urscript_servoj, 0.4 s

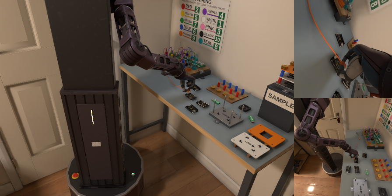R joints -65 5 49 111 17 -33 18, -27 -499 840, -25 -23 -94, 66 -76 0, 4, tips 14 27 90, 15 49 91, 6 38 52, -9 36 47, -19 36 43. Torso joints 766. Base. Camera -1058 -228 1446, 85 -4 -53, -4 -100 1
servoj([-1.1295, 0.0792, 0.8506, 1.9347, 0.2938, -0.5837, 0.3097])
rq_move(244)
set_thumb([0.014, 0.027, 0.090])
set_index([0.015, 0.049, 0.091])
set_middle([0.006, 0.038, 0.052])
set_ring([-0.009, 0.036, 0.047])
set_little([-0.019, 0.036, 0.043])
set_torso([0.766])
set_base([0.000, 0.000, 0.0000])

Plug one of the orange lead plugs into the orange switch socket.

servoj([-1.1379, -0.0136, 0.7826, 1.8355, 0.1967, -0.4135, 0.3399])
rq_move(255)
set_thumb([0.015, 0.035, 0.086])
set_index([0.016, 0.042, 0.088])
set_little([-0.018, 0.035, 0.042])
set_torso([0.767])
set_base([0.000, 0.000, -0.0004])
